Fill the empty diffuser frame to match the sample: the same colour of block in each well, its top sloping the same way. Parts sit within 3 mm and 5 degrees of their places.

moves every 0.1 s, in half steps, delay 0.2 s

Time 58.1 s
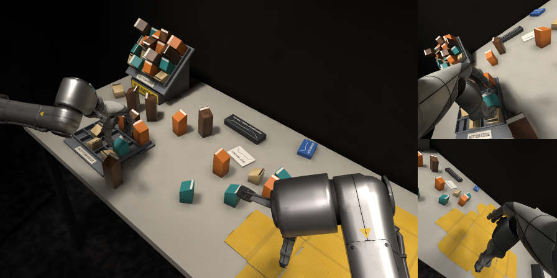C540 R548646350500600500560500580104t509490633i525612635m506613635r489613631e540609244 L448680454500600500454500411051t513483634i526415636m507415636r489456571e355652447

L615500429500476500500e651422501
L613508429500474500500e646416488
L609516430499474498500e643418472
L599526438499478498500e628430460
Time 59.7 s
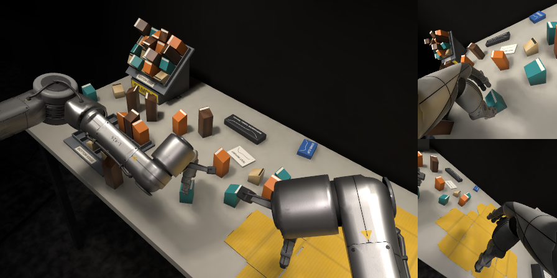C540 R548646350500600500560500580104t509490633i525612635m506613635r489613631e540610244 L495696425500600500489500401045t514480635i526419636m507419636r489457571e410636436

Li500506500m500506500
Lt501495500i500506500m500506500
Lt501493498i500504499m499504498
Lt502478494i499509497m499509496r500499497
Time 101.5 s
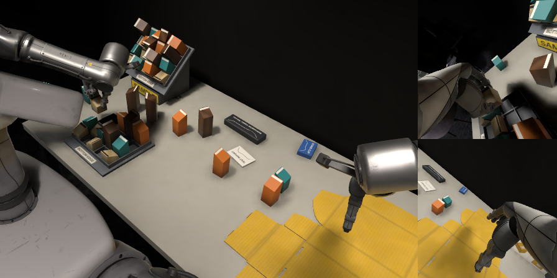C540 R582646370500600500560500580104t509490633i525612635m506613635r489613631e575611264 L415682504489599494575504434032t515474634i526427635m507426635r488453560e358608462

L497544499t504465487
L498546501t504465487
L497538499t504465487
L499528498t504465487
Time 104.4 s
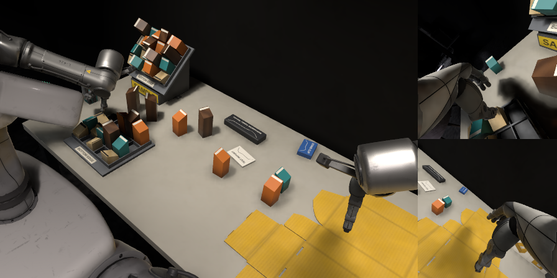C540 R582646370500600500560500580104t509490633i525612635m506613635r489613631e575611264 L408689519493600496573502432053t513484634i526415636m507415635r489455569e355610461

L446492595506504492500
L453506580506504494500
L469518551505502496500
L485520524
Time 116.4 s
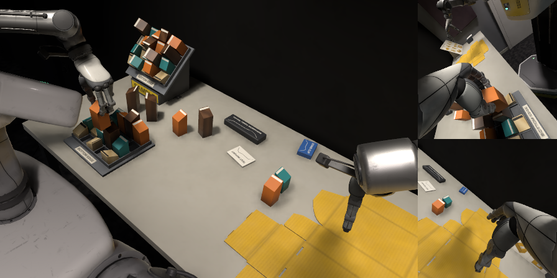C540 R582646370500600500560500580104t509490633i525612635m506613635r489613631e575611264 L425661467502600500426501567032t514474634i526426635m507426635r489454560e335593444

L497498497501502502500t503466488
Lt503466488m499517494
Lt503466488
L499500496498500501500t503466488
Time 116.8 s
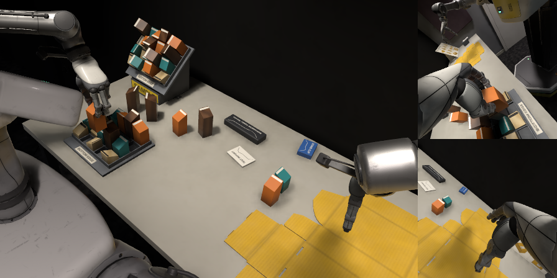C540 R582646370500600500560500580104t509490633i525612635m506613635r489613631e575611264 L424663467500600500427500569032t514474634i526426635m507426635r489454560e335594444

L498504494496500501500t503466488
L498508494t502466488
L499516496t502466488
L499540498t502466488
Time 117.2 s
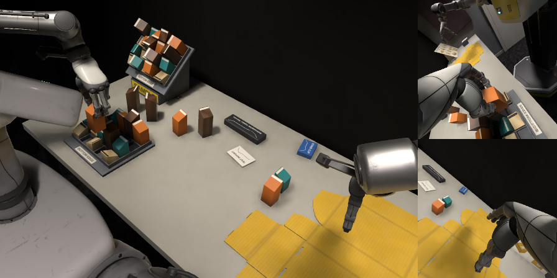C540 R582646370500600500560500580104t509490633i525612635m506613635r489613631e575611264 L424663466499600499427501569032t514474634i526426635m507426635r489454560e335594444

L497564499t502466488
L497576499t502466488
L499576498t502466488
L499564498t502466488
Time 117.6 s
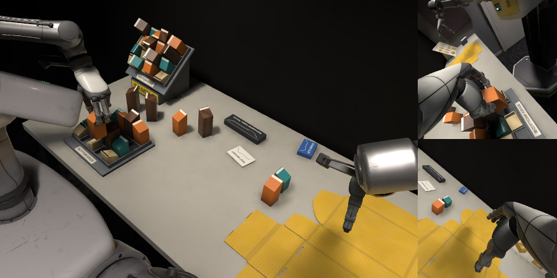C540 R582646370500600500560500580104t509490633i525612635m506613635r489613631e575611264 L424674466499600498427501569032t514474634i526426635m507426635r489454560e337597447

L499546498t502466488e513508513
L497528499t502466488
L499518498t502466488
L499516498t502466488
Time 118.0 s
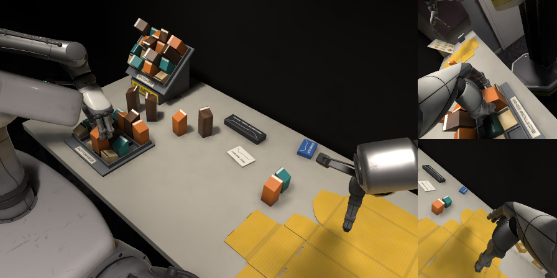C540 R582646370500600500560500580104t509490633i525612635m506613635r489613631e575611264 L424687466499600498427501569032t514474634i526426635m507426635r489454560e340599449

L497516499t502466488
L497512499t502466488
L499508498t502466488
L499504498t502466488
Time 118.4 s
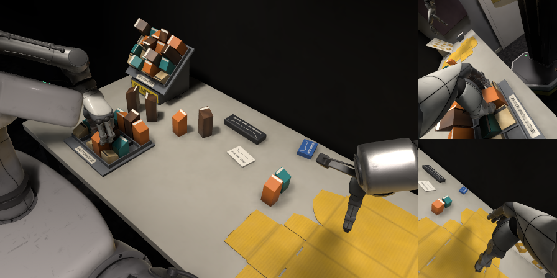C540 R582646370500600500560500580104t509490633i525612635m506613635r489613631e575611264 L424690466499600498427501569032t514474634i526426635m507426635r489454560e340601450

Lt502466488
Lt502466488
Lt502466488
Lt501474492i498513496m500513495
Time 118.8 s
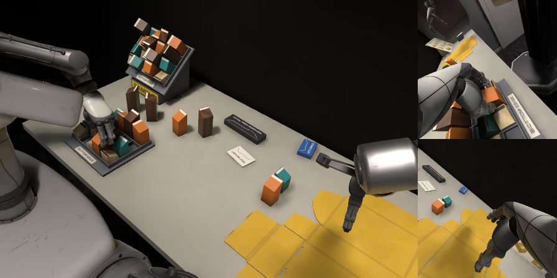C540 R582646370500600500560500580104t509490633i525612635m506613635r489613631e575611264 L424691466500600498427501569032t514474634i526426635m507426635r489454560e340601451

L497500499t500491498i499505499m500505499
Lt500501500i500499500m499500500
Lm500499500
Li500499500m500499500
Lt500500499i500499500m500499500
L499496498t500502500i500497500m500497500
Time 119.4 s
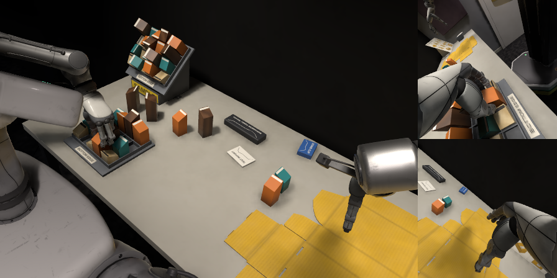C540 R582646370500600500560500580104t509490633i525612635m506613635r489613631e575611264 L424691466500600498427501569036t514477634i526424635m507424636r489454560e340601451

L499480498t499506500i500493500m500493500r500501503
L501462497t499507500i500491500m500491500r500502506
L509444495t499505500i500494500m500494500r500503507
L526436489t500502500r500501506
L563444480r500500505
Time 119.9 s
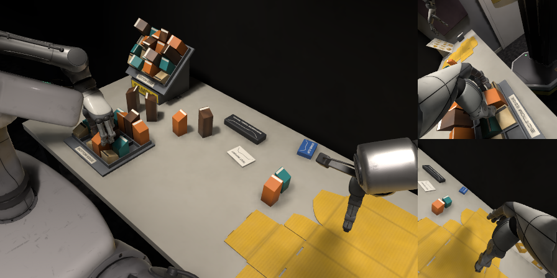C540 R582646370500600500560500580104t509490633i525612635m506613635r489613631e575611264 L424686466499600499427501569050t513483634i526417635m507417636r489456565e339599449

L598460470499502498500t500499500r500500503e560490539
L623478464e585492551
L632486459r500500501e599496553
L635492455e611500551
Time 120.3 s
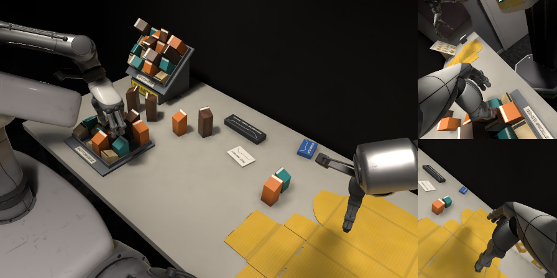C540 R582646370500600500560500580104t509490633i525612635m506613635r489613631e575611264 L440676461500600499428501569052t513483634i526415635m507415636r489456571e350597455

L637494455e618500546
L637498457501500497500e626500539
L637500457e633502530
L636504457e634504519
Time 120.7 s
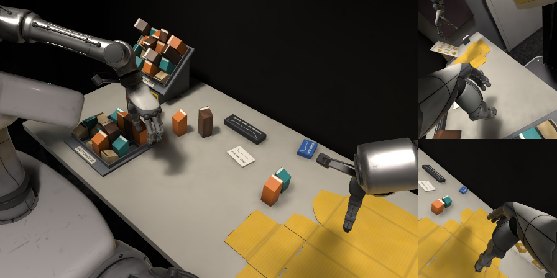C540 R582646370500600500560500580104t509490633i525612635m506613635r489613631e575611264 L469675452499600498428501569051t513483634i526415635m507415636r489456571e375596465

L636506457501500497500e635508510
L636506459e638512501
L636508459e637514491
L634510458e635520481
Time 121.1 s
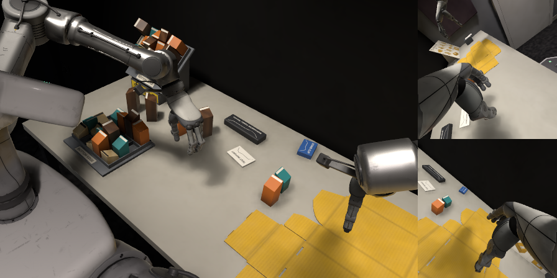C540 R582646370500600500560500580104t509490633i525612635m506613635r489613631e575610264 L498676443499600499428500570051t513483634i526415635m507415636r489456571e404597467

L634512458503502497500e632526471
L634514458e633534462
L632516461e628540454
L625520463e617546447
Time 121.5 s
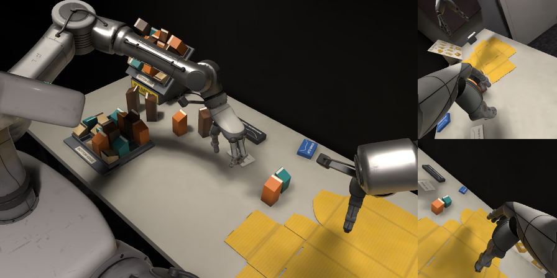C540 R583646370500600500560500580104t509490633i525612635m506613635r489613631e575611264 L527678435499600499429500571051t513483634i526415635m507415636r489456571e432601461

L611524466e605548443
L578522475e577538452
L544518487
L518510496
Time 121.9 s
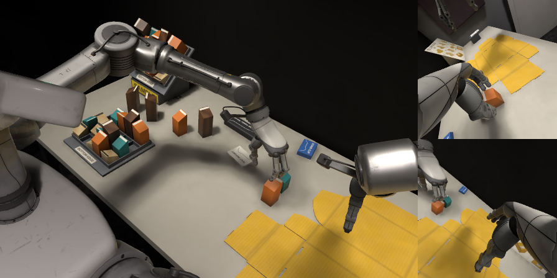C540 R583646370500600500560500580104t509490633i525612635m506613635r489613631e575611264 L552683427499600499429500571051t513483634i526415635m507415636r489456571e454610450

hold
hold
hold
hold
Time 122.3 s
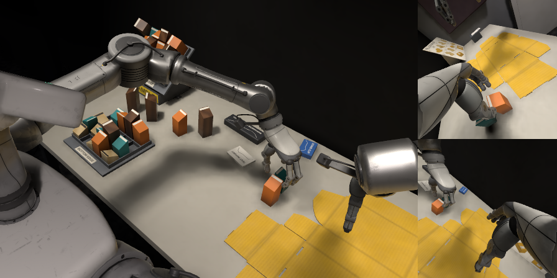C540 R582646370500600500560500580104t509490633i525612635m506613635r489613631e575611264 L556685426500600500429500570051t513483634i526415635m507415636r489456571e456612448

L497498499
L496510499t501497500i500503500m500504500
L496534501501500497500t501495500i500505500m500506500
L496548501i500505500
